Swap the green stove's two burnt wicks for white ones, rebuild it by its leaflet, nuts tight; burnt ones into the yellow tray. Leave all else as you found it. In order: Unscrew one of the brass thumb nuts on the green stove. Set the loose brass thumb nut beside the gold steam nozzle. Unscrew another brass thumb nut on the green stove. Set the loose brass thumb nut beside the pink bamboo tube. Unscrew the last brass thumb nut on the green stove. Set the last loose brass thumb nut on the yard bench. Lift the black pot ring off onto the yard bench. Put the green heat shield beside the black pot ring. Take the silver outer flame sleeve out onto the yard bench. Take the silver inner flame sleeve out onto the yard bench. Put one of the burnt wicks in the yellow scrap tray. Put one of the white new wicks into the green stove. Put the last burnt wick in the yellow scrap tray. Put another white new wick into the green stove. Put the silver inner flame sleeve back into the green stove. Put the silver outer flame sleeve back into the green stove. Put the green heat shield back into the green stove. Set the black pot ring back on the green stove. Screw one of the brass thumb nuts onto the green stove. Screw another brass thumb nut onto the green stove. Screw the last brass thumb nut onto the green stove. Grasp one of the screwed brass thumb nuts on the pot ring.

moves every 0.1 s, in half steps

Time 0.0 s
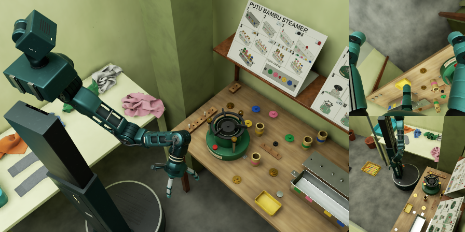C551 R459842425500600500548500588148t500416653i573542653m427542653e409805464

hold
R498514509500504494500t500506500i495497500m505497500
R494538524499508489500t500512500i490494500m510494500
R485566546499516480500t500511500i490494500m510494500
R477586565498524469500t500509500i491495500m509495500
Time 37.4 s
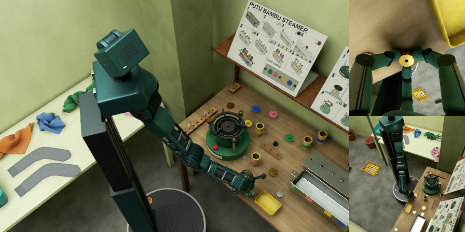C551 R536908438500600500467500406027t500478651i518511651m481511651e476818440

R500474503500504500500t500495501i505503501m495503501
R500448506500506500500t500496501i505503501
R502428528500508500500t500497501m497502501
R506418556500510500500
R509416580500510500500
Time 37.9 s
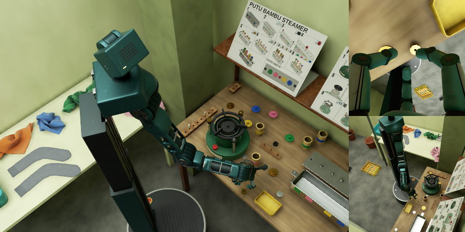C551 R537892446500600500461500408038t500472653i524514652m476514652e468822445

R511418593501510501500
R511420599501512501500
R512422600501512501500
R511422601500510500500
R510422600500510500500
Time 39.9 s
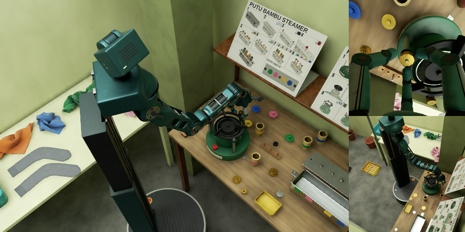C551 R541864531500600500431500427039t500472653i524514652m476514652e475815481

hold
Rt500506500i496498500m504497500
Rt500512500i491495500m509495500
Rt500506498i494496498m507496498
Rt500520490i474485485m526485485
Rt500534476i461477465m540477464
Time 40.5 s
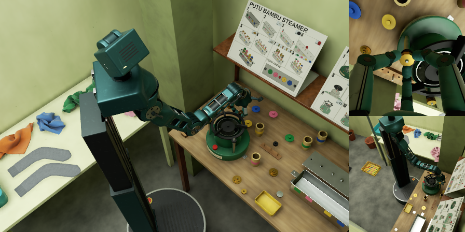C551 R541864531500600500431500427022t500480651i516509651m484510651e475815480

Rt500542466i454473448m546473448
R501498499500482500500
R500498497500450500500t500539468m544474450
R501496496500426500500t500539469i454473448
R501496496501416501500
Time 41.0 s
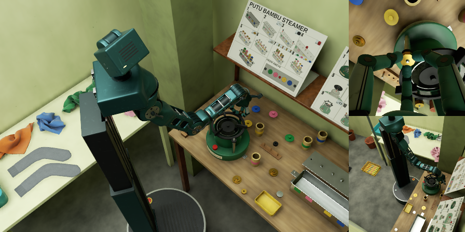C551 R540864531500600499456499410018t500483650i516510650m486508650e477814480

R503496497501432501500
R503496497503466500500
R501496499501490499500
hold
hold
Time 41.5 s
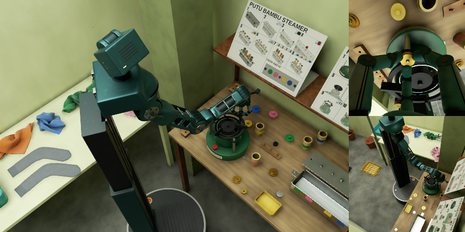C551 R540864531500600500485500401018t500483650i517510650m486508650e481812480

Rt500522487i471483479m528484480
R503494497t500499500i499500500m501500500
Ri501500500m499500500
R503496497t500499500
R501496487500502500500t500500499i501501499m500500499
R496494478500504500500t500499499i502501500m499500499
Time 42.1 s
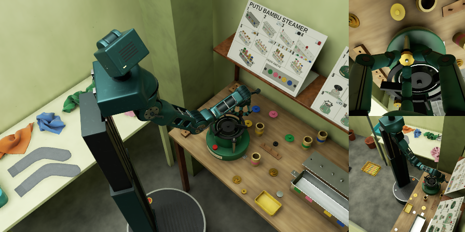C551 R541863530500600500485500401025t500478651i518510651m483510651e481812480

R482496475t500496500i505503501m495503500
R469498475t500497500m493504501
R468502463t500498500i504502501m494503502
R483506453
R506506454t500502500i502501501
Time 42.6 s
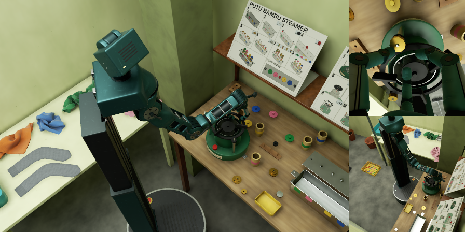C551 R535862523501600501484501401042t500466653i523513652m476514652e475817474

R529508462
R549506482t500506499
R551506506
R533504529
R512500543t500498501
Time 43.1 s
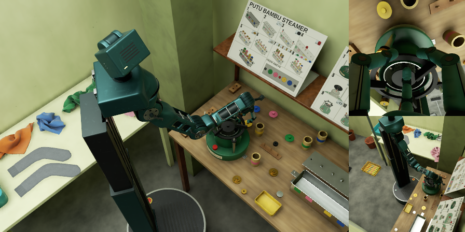C551 R543863520500600500483500401038t500473652i524514652m476514652e481813475

R485496543500500500500
R468498533t500498501
R455502511t500498501
R455504487
R466506466
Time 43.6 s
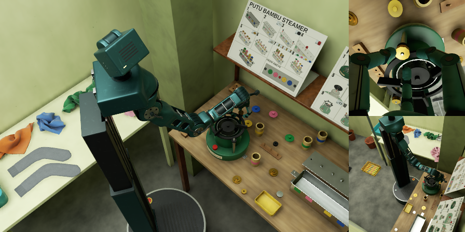C551 R538862527501600501483501401041t500468653i524514652m476514652e478815477

R482506454
R506504452t500505499
R529504459t500506499
R549502482t500506499
R551502506
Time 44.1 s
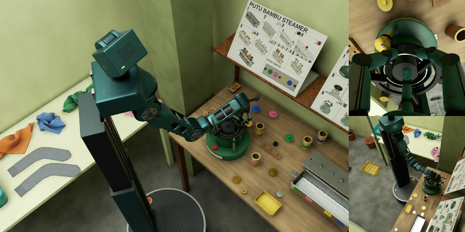C551 R539862519500600501484501401038t500473652i524514652m476514652e478816473

R533502529t500499500
R511500542
R487498542
R468498533t500497501
R454500512
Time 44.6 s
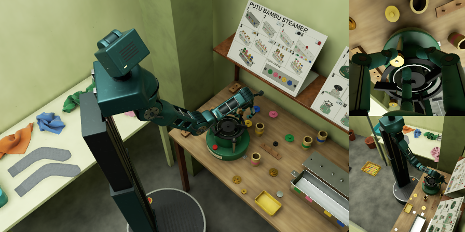C551 R542862527500600500483500401039t500471653i524514652m476514652e481812478

R453504487t500499500
R466504466t500502499
R485502454
R510500453t500505499
R530500460t500506498
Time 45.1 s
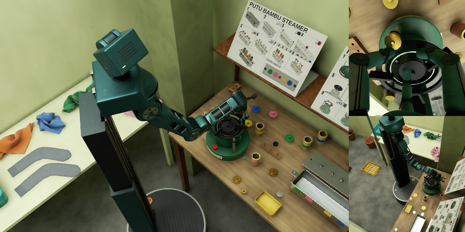C551 R535863521499600501484500401041t500468653i524514652m476514652e475817474

R549500482t500506498
R550500507
R533502529t500499501
R511500542
R487498542t500497501
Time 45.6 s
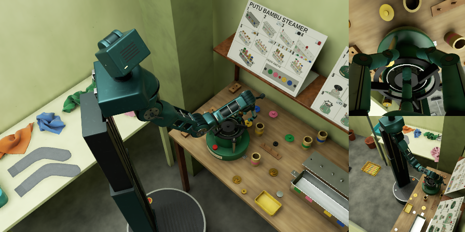C551 R544863523500600500483500401037t500474652i524514652m476514652e482812477

R468498533t500497501
R454500512t500497501
R451504488
R466502466
R483502453t500504499
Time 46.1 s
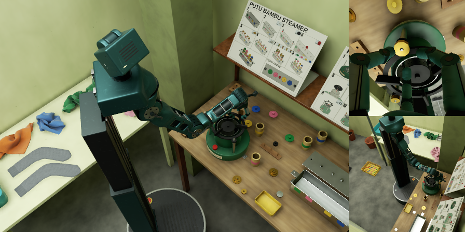C551 R536863527500600500483500401042t500467654i524514652m476514652e476816476

R510500453t500505498
R530502460t500507498
R549500482t500506498
R551500506
R531502528t500499500
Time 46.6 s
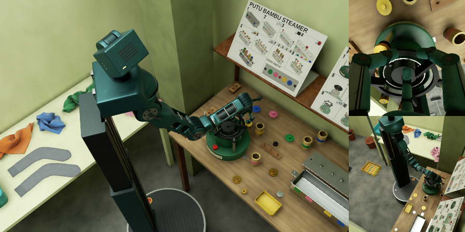C551 R542863519500600500484500401037t500475651i524514652m476514652e480814474

R511500542t500498501
R485498543t500498501
R471498536t500495502
R471500520
R482502505t500499500
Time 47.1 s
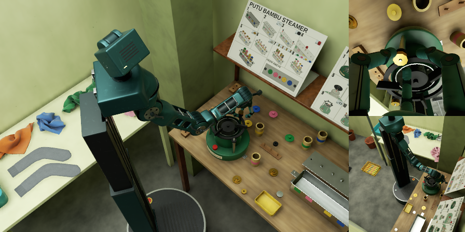C551 R541863528500600500483500401040t500470653i524514652m476514652e481812479

hold
R500500497t500501500
hold
Rt500502500
R501500499
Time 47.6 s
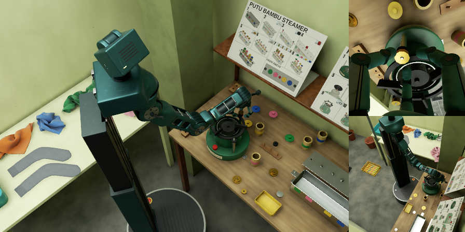C551 R540863528500600500483500401040t500470653i524514652m476514652e480813478

Rt500503499
hold
Rt500503499
R503502497
Rt500504499
R491500495
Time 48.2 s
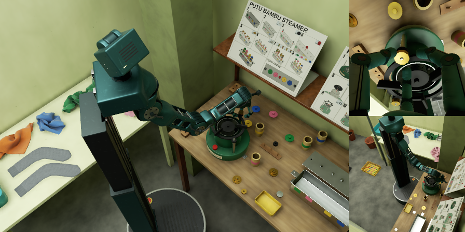C551 R541863528500600500484500401040t500470653i524514652m476514652e481813478

R474498487
R468500476t500505498
R475500459
R496500451t500508497
R521500452t500510497
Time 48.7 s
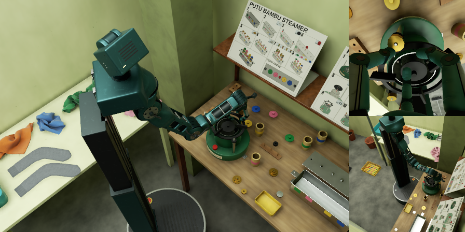C551 R535863522500600500484500401040t500470652i524514652m476514652e475817474

R542500471
R548502497t500501500
R537502522t500496501
R519500539
R498498544t500496501
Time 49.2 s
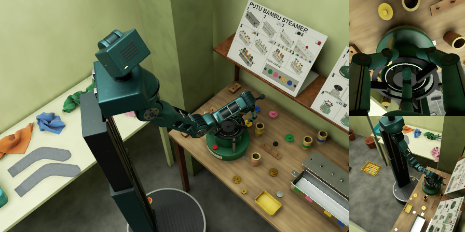C551 R544863522499600500483500401038t500474651i524514652m476514652e482812476

R479498538t500498501
R463498523
R453502501t500499501
R458502478
R469502459t500504499
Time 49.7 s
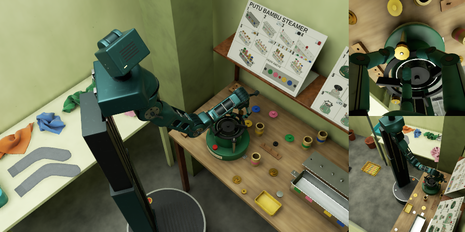C551 R537863527500600500483501401043t500466654i524514652m476514652e477815477

R493502451t500506498
R519502452t500509498
R542500468t500508498
R555498493t500505499
R541502520t500499500
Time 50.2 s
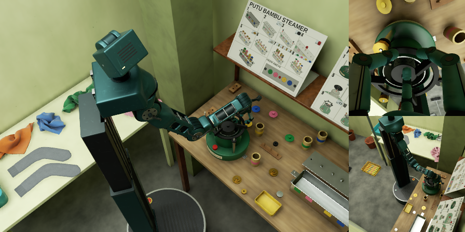C551 R541863519500600501484500401037t500474652i524514652m476514652e479815474

R522502538
R498500544t500497501
R478498537
R460498521
R452500500t500499500
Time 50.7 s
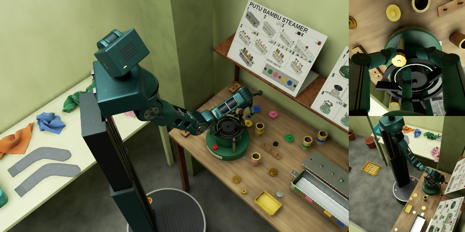C551 R541863528500600500483500401040t500470653i524514652m476514652e481813478

R458502478t500502499
R471502458
R493500448t500506498
R520500445t500508498
R545500462t500508498
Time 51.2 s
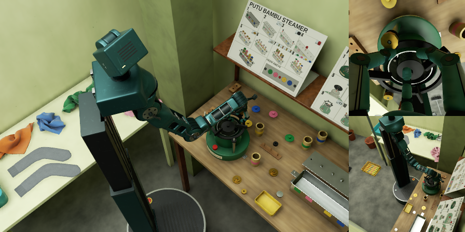C551 R536863519500600500484500401039t500472652i524514652m476514652e475817473

R559500494
R550502528t500499500
R530500554t500497501
R497498554
R468498536
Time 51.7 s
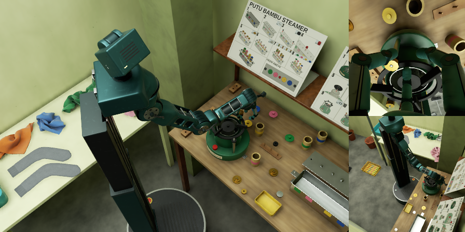C551 R546863526499600500483500401039t500472652i524514652m476514652e484810478

R454498510
R453500493
R462500477
R474502460t500505499
R494502449t500506498
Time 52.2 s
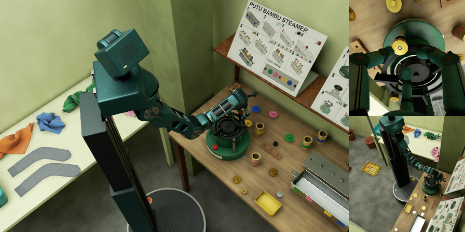C551 R535862525500600501484501401043t500466654i524514652m476514652e475817475

R518502447t500508498
R543498464t500505498
R558500495t500501500
R551500530t500498501
R530500554
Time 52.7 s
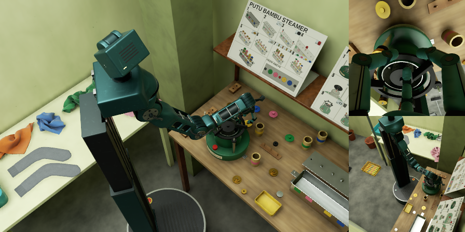C551 R545863520499600500483500401038t500473652i524514652m476514652e482813475

R499498555
R468498536
R464498519
R481500518
R497500519
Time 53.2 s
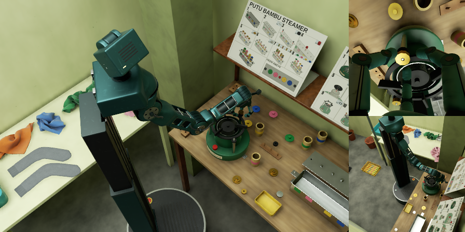C551 R541862529500600500483500401039t500471653i524514652m476514652e481812479

hold
R502502504
hold
hold
hold
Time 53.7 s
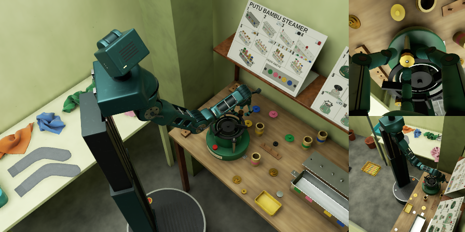C551 R541863531500600500483500401039t500472653i524514652m476514652e481812480

hold
hold
R500500500
hold
hold
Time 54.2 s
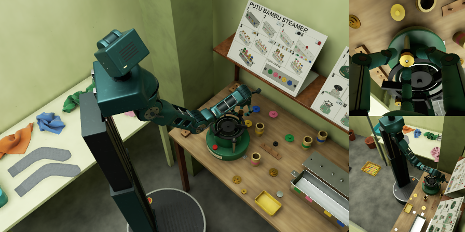C551 R541863531500600500483500401039t500472653i524514652m476514652e481812480

Rt500507500i495497500m505497500
Rt500512500i490494500m510494500
Rt500504498i495497498m505497498
Rt500511496i486492494m514492494
Rt500518491i479488487m522487487
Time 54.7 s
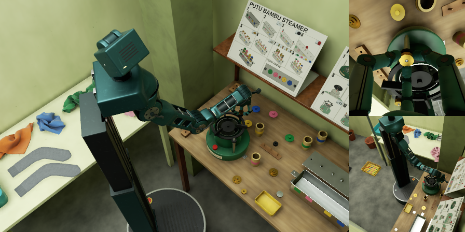C551 R541863531500600500483500401023t500480652i517510651m483510651e481812480

Rt500522489i475485484m526485484
R500498500500484500500i476486485
R500500500500454500500
R500500500500428500500t500520490
R500500500500412500500
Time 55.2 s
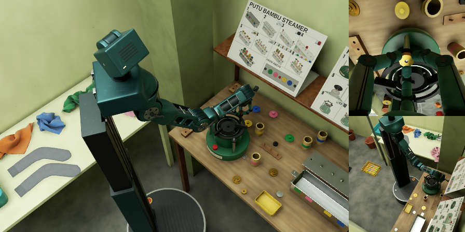C551 R541863531500600500505500400020t500481652i516509651m484509651e485808481

R500500500500410500500
R500500500500416500500
R499496501501438501500
R499492501500468500500
R500492500
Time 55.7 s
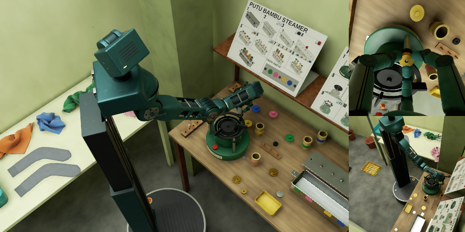C551 R541862531500600500567500425020t500482652i516509651m484509651e495798486

R500494500
hold
hold
hold
hold
R499482499500508500500i477486486m524485484
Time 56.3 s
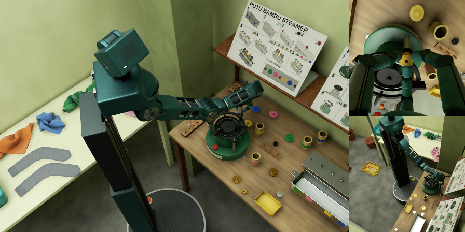C551 R541861531500600500567500426020t500481652i516509651m484509651e495798486

R500466494500516500500t500520489i477486486m524485484
R500460473500526500500i477486486m524485484
R501466445500532503500m524484484
R501478412501538501500i477486485m524484484
R503492389500542500500i477486485m524484484
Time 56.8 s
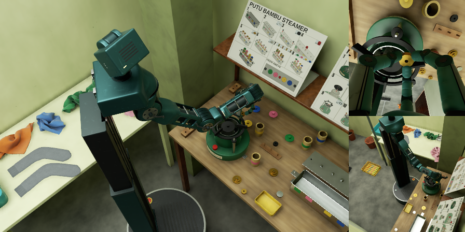C551 R541853517500600501545501411020t500482652i516509651m484509651e490806478

R502510381499544501500i477486485m524484484
R505524384499544501500i477486485m524484484
R507548393499546499500i477486485m524484484
R511568407499548499500i477486485m524484484
R509588422499544501500i477486485m524484484
